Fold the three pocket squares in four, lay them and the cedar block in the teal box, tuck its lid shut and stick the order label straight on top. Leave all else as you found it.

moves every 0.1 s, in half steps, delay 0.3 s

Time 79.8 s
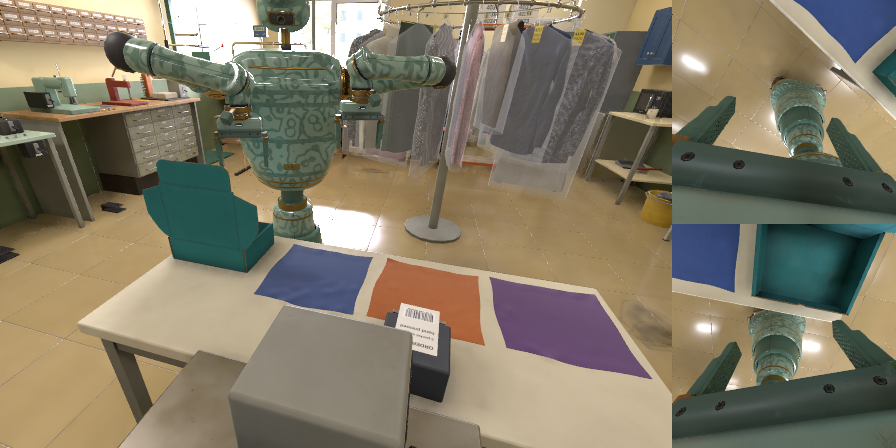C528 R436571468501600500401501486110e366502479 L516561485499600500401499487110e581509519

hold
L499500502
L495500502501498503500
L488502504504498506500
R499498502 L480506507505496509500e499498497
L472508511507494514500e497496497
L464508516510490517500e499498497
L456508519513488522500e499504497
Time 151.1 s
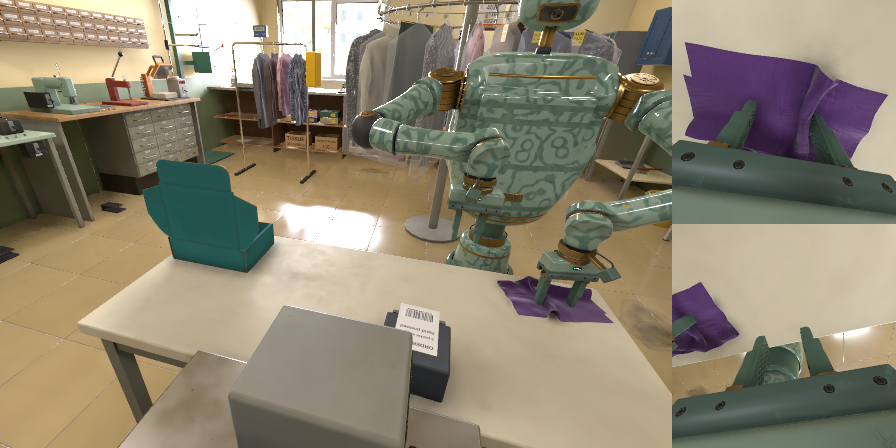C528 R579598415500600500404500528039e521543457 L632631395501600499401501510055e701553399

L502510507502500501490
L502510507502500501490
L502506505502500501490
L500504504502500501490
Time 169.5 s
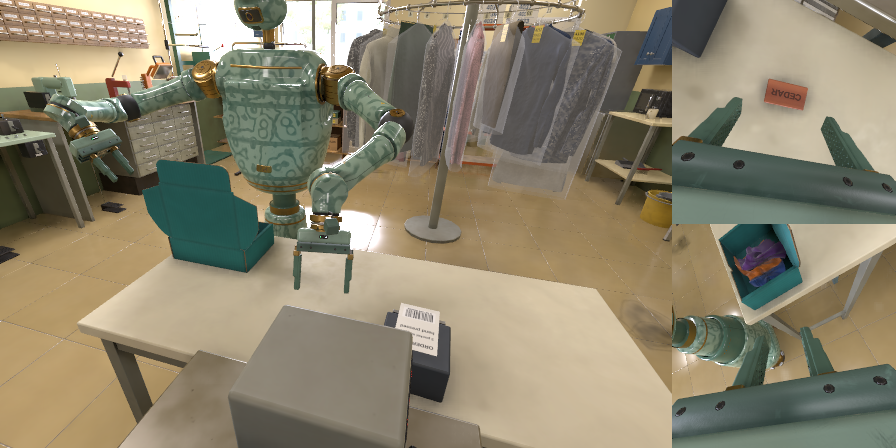C528 R349580468561577480451516414039e315545550 L492618382496591459400500509096e536544459

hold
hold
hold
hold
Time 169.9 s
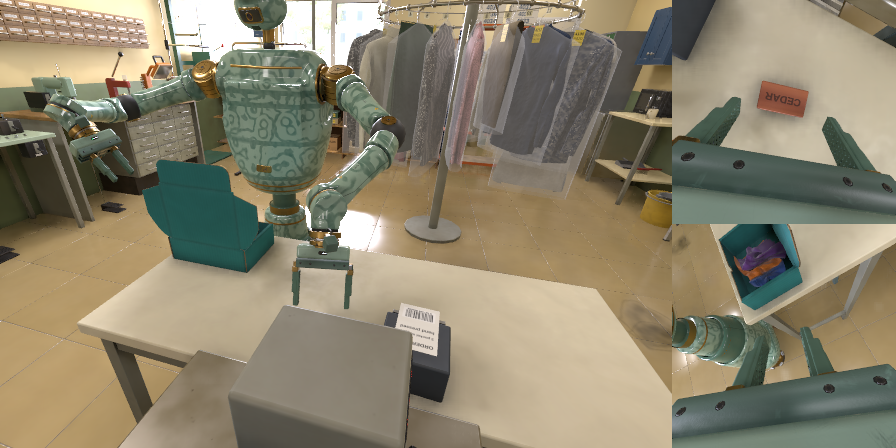C528 R349580468561577480451516414039e315545550 L491622381496591458400500509099e534546459

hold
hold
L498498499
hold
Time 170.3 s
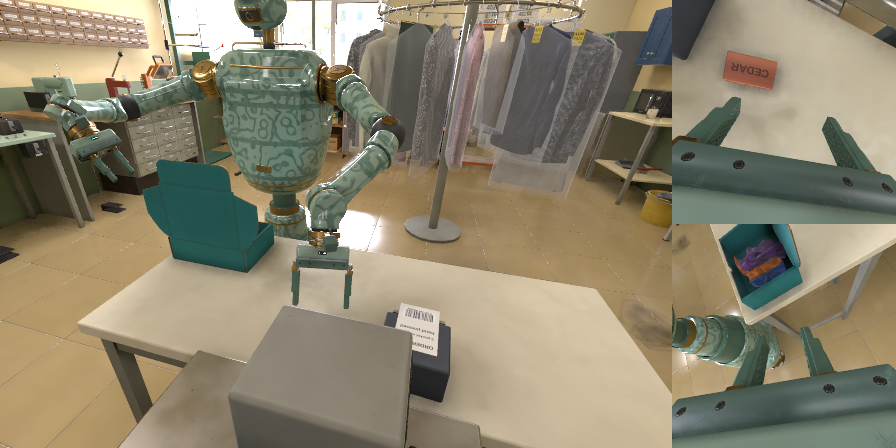C528 R349580468561577480451516414039e315545550 L491622381496591458400500509099e534546459

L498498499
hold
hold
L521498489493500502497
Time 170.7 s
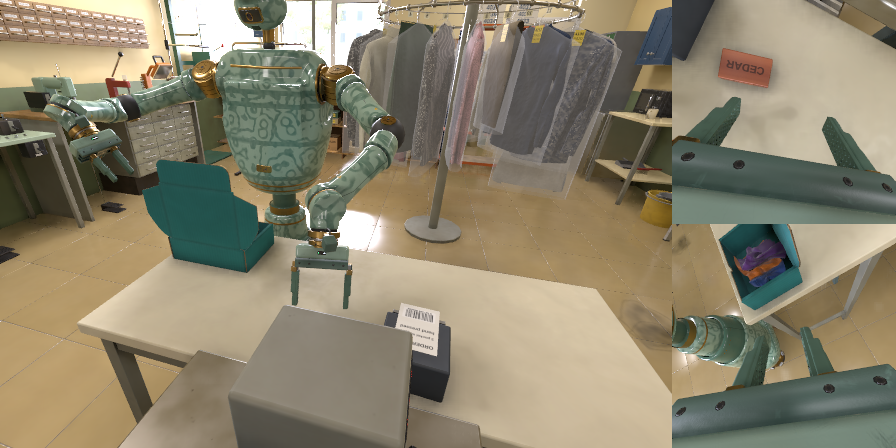C528 R349580468561577480451516414039e315545550 L491622381496591458400500509099e533546459

L544496476484502502492
L565496466478502502500
L571496461476502501500
L547504469482502502500
L516516481
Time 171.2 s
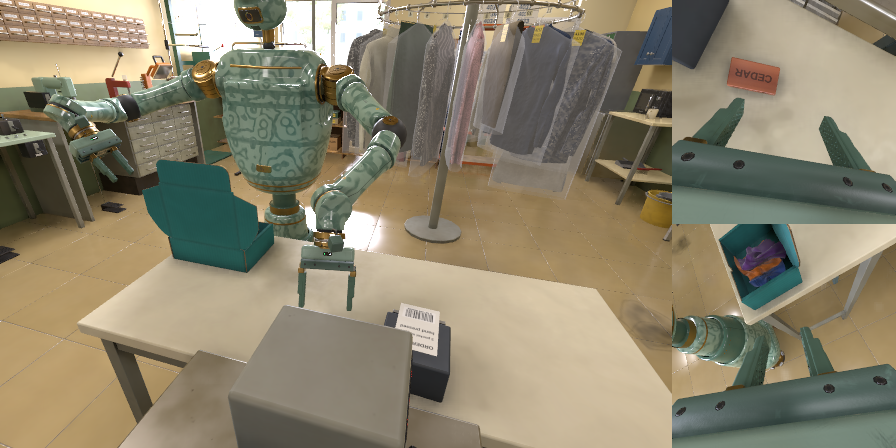C528 R349580468561577480451516414039e315545550 L497622377495587451400500510091e538546461

L500526483
L497532480
L498530482
L499520487
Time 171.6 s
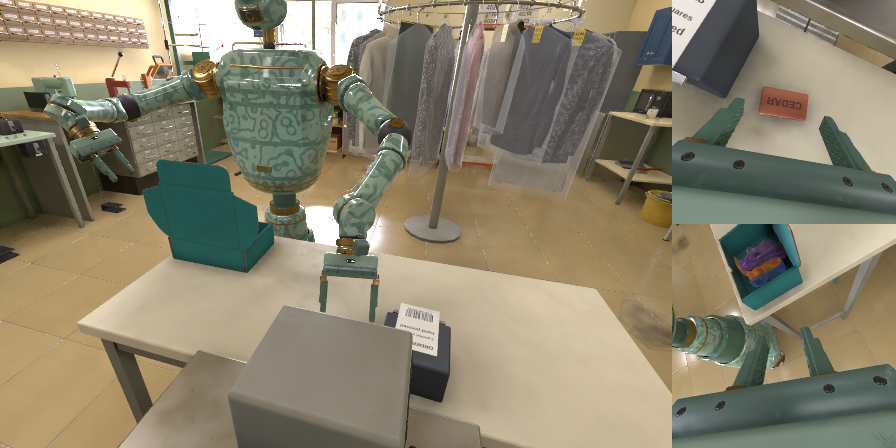C528 R349580468561577480451516414039e315545550 L505625370494582443401500511091e537549462

L498508493
hold
hold
L502500501500498500460
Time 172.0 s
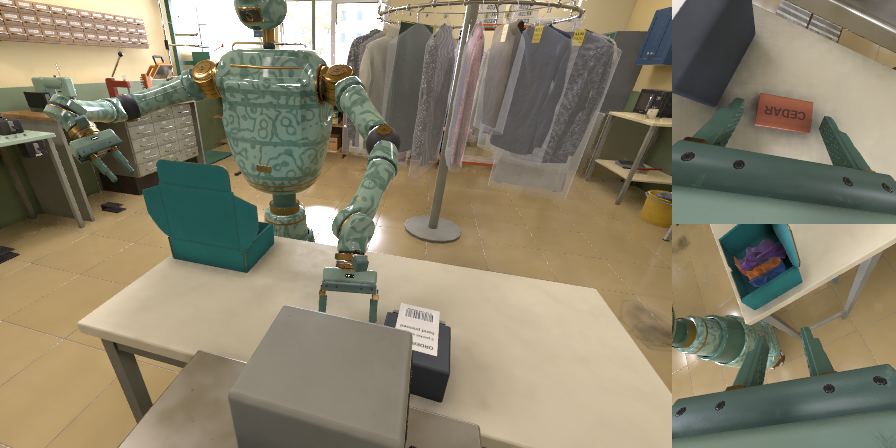C528 R349580468561577480451516414039e315545550 L504630367494582443401500511091e530552460

L502500501500498500460
L500498500500500500460
L500498500500500500490
L500498500500500500490
